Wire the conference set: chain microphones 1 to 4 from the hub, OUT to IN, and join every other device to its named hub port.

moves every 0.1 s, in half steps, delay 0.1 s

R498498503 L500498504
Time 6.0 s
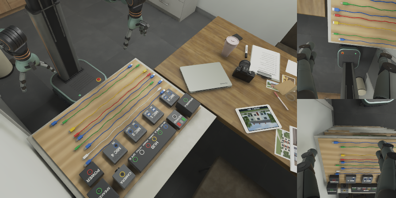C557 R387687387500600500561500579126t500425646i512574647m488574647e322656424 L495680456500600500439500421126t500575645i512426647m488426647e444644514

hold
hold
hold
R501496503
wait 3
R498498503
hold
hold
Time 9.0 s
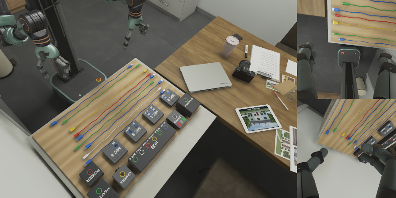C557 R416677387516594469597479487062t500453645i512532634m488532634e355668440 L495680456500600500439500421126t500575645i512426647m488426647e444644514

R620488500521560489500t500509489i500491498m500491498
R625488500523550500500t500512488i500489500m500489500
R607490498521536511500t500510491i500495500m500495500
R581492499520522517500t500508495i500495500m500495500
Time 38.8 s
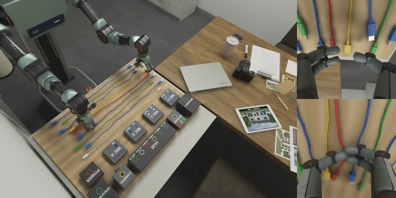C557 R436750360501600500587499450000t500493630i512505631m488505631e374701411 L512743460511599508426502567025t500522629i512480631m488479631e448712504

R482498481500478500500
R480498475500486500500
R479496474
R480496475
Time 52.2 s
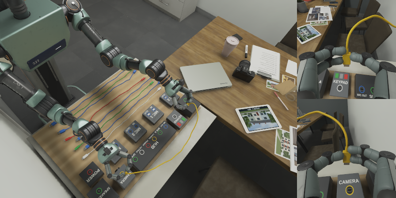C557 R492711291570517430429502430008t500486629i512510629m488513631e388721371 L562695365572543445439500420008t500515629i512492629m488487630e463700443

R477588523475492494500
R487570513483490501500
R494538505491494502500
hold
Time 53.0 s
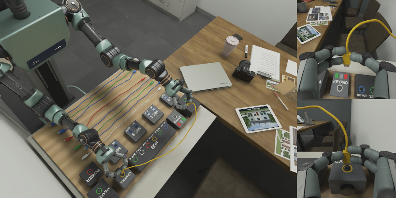C557 R488729295574503433433494426008t500486629i512510629m488513631e378732378 L562695365572543445439500420008t500515629i512492629m488487630e463700443

hold
R497494500
hold
hold
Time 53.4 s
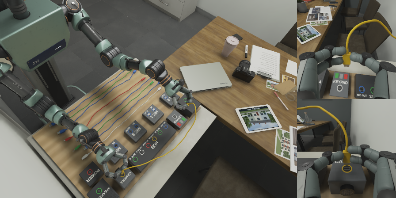C557 R488728295574503433433494426008t500486629i512510629m488513631e378732378 L562695365572543445439500420008t500515629i512492629m488487630e463700443

hold
hold
hold
hold
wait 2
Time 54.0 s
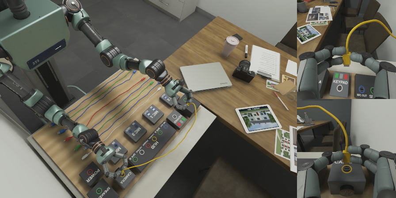C557 R488728295574503433433494426008t500486629i512510629m488513631e378732378 L562695365572543445439500420008t500515629i512492629m488487630e463700443

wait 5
R496504501497500500500t500515491i500490495m500486493
R497512502497502500500t500517488i500487493m500484491
R497514502t500518488m500483491
R498506501i500486492m500483490
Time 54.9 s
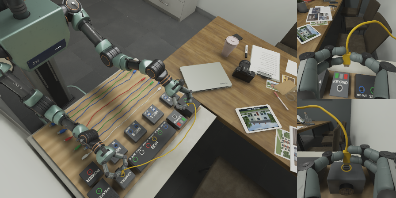C557 R488730295573503432432493427008t500487629i512510630m488514631e378732378 L562695365572543445439500420008t500515629i512492629m488487630e463700443

R498504501
R498504501
R498506501
R496508501
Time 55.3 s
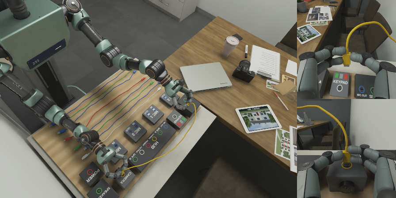C557 R488732295573502432432493427008t500487629i512510630m488514631e378732378 L562695365572543445439500420008t500515629i512492629m488487630e463700443

R496508501
hold
hold
hold
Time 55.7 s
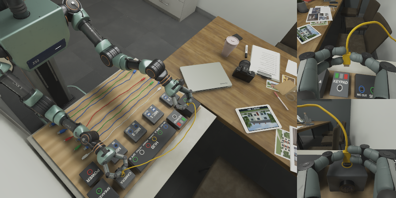C557 R488732295573502432432493427008t500487629i512510630m488514631e378731378 L562695365572543445439500420008t500515629i512492629m488487630e463700443

hold
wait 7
R496508501
R496512501503498500500
R494520502
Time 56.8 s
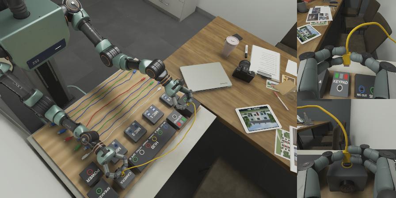C557 R488732295573502432432493427008t500487629i512510630m488514631e378731378 L562695365572543445439500420008t500515629i512492629m488487630e463700443

R494526502506498501500
R494532502506500505500
R494536502
R494542502505500506500
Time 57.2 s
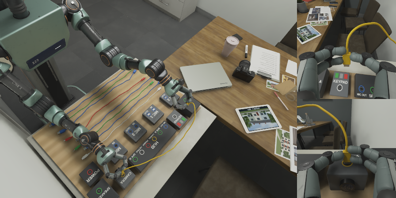C557 R488733295574503433433494426008t500487629i512510630m488514631e378731377 L562695365572543445439500420008t500515629i512492629m488487630e463700443

R494538502506500505500
hold
hold
hold
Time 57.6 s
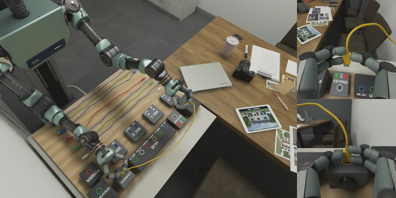C557 R488734295574505433433495426008t500487629i512510630m488514631e378731377 L562695365572543445439500420008t500515629i512492629m488487630e463700443

hold
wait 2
R494526502501500502500
R494518502500500500500
R494510502500500500500
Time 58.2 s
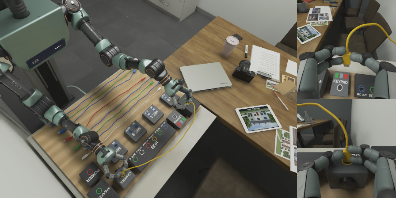C557 R488734295574504433433494426008t500487629i512510630m488514631e378731377 L562695365572543445439500420008t500515629i512492629m488487630e463700443

R496502501499502498500m500482490
R496500501t500513491i500491494m500487493
R496498501499500498500t500502497i500500498m500497497
Rt500494500i500507500m500504499
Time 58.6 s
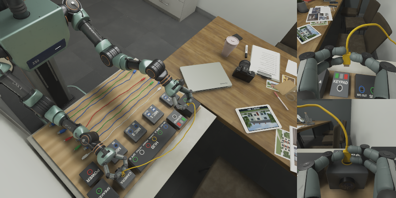C557 R488734295574503433433494426008t500487629i512510630m488514631e378732378 L562695365572543445439500420008t500515629i512492629m488487630e463700443

Rt500493501i500509501m500505500
Rt500493501i500509502m500505500
R494496502t500497500i500506501m500502500
R492492506i500501500
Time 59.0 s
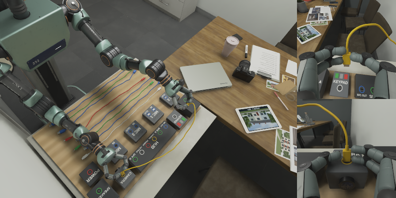C557 R488734295574503433433494426022t500480630i512519631m488519631e378732378 L562695365572543445439500420008t500515629i512492629m488487630e463700443

R486490511t500501500
R481488517
R475484517498502501500i500499500
R457458500492510509500
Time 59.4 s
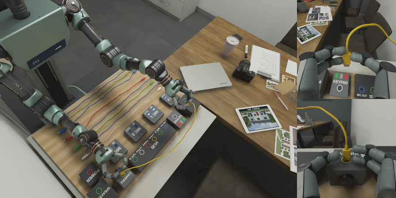C557 R486733296574503433433494426022t500480629i512519631m488519631e376733380 L562695365572543445439500420008t500515629i512492629m488487630e463700443

R438432482487520520500
R434422473487522535500
R444430480492518549500
R461436495498508560500
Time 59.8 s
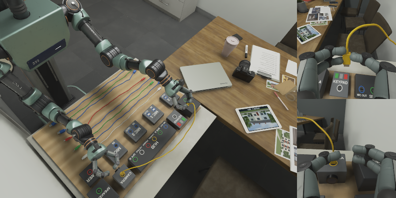C557 R475723294566507425427480434021t500481630i512519631m488519631e373736383 L562695365572543445439500420008t500515629i512492629m488487630e463700443

R474440515503498563500
R484446535506482564500
R490452546506470564500
R485460537499462564500
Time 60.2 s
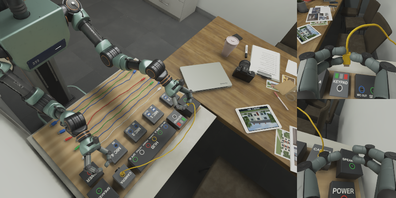C557 R469711296558533426443452433021t500481630i512519631m488519631e380731381 L562695365572543445439500420008t500515629i512492629m488487630e463700443

R479474519492458562500
R472484506488454560500
R471490502487452558500
R470496500486452554500
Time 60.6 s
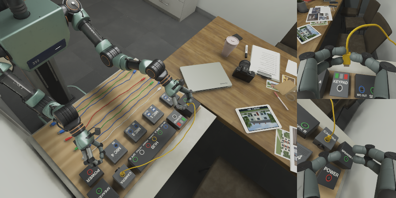C557 R466706301558556441489433426021t500481630i512519631m488519631e385725373 L562695365572543445439500420008t500515629i512492629m488487630e463700443

R473502501485450549500
R476510501487450545500
R480516500488454540500
R486520501492460532500
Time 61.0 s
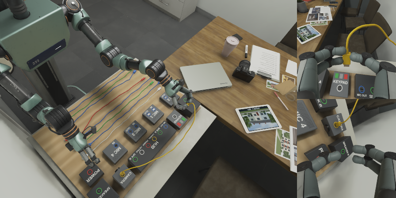C557 R460707302553572455543432441021t500481630i512519631m488519631e384721362 L562695365572543445439500420008t500515629i512492629m488487630e463700443

R491520502494468522500
R496514501497480512500
hold
hold
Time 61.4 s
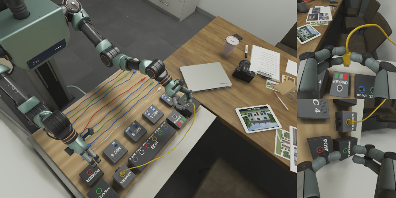C557 R459711302551578462562437454021t500481630i512519631m488519631e383720359 L562695365572543445439500420008t500515629i512492629m488487630e463700443

hold
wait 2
R500500503
hold
hold
